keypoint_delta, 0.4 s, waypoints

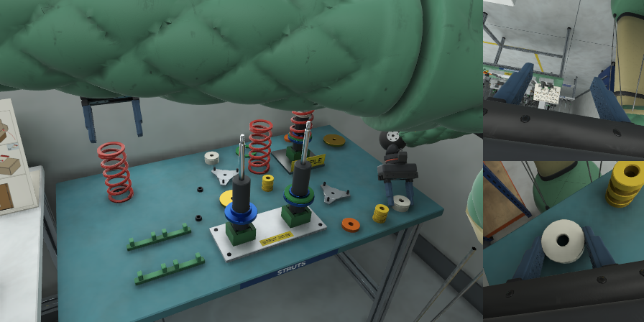R 518 725 868, 4 71 -70, -100 0 -6, 52. L -248 357 632, 22 70 -67, 95 0 31, 80. Camera 744, 1 55 83, 100 -2 0

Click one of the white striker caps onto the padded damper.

R499488500490501500510501501 L500500500500500500500500500
